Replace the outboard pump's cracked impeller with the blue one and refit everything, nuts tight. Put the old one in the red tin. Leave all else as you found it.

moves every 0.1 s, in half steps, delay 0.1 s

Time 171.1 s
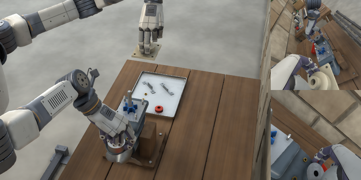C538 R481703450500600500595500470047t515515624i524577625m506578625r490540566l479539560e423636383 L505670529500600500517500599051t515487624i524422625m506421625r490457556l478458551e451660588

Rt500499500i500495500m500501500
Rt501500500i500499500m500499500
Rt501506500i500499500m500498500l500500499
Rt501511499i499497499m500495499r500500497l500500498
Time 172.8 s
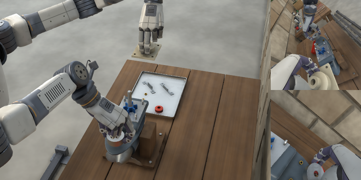C538 R481693451500600500595500470044t515517624i524575625m506576625r490541557l478541552e422630385 L505670528500600500517500599051t515487624i524422625m506421625r490457556l478458551e451660588

R516434551r500502499l500501499
R519436565
R523442575
R526454580
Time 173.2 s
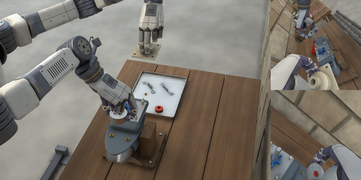C538 R484680463500600500595500470044t515517624i524575625m506576625r490543556l478542551e425624397 L505670529500600500517500599051t515487624i524422625m506421625r490457556l478458551e451660588

R528470580
R525486574
R520500559
R515512537
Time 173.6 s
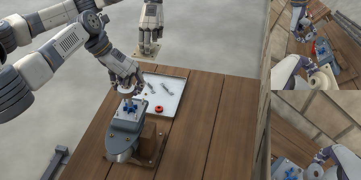C538 R490674480499600500595500470044t515517624i524575625m506576625r490543556l478542551e430623413 L505671529500600500517500599051t515487624i524422625m506421625r490457556l478458551e451660588

R507526516
R502530502
R498526500
R498516500
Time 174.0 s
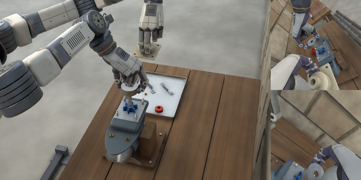C538 R491679484500600500595500470044t515517624i524575625m506576625r490543556l478542551e432626415 L505670528500600500517500599051t515487624i524422625m506421625r490457556l478458551e451660588

R500506500
hold
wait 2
R500502500
R500506500
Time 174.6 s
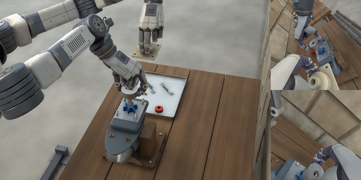C538 R491681484500600500595500470044t515517624i524575625m506576625r490543556l478542551e432626415 L505670529500600500517500599051t515487624i524422625m506421625r490457556l478458551e451660588

R500510500
R500512500
R500512500
R500512500
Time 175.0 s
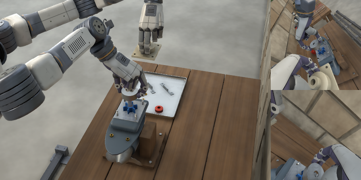C538 R491683484500600500595500470044t515517624i524575625m506576625r490543556l478542551e433627415 L505670529500600500517500599051t515487624i524422625m506421625r490457556l478458551e451660588

R500508500
hold
hold
hold
R500516500
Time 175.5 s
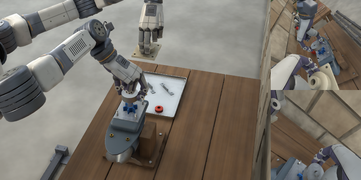C538 R491684484500600500595500470044t515517624i524575625m506576625r490543556l478542551e433627415 L505670529500600500517500599051t515487624i524422625m506421625r490457556l478458551e451660588

R500532500t502512498
R500536500
R500532500
R500526500
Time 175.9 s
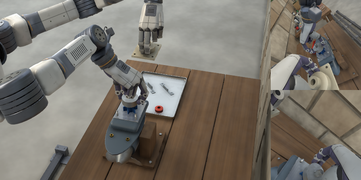C538 R491690484500600500595500470044t515516624i524575625m506576625r490543556l478542551e434630415 L505670529500600500517500599051t515487624i524422625m506421625r490457556l478458551e451660588

R500522500
R500520500
R500518500
R500512500
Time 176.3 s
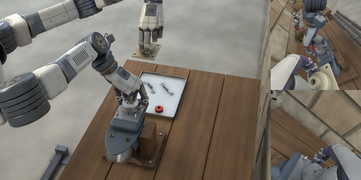C538 R491695484500600500595500470044t516516624i524575625m506576625r490543556l478542551e435632415 L505670529500600500517500599051t515487624i524422625m506421625r490457556l478458551e451660588

R500506500
hold
hold
hold
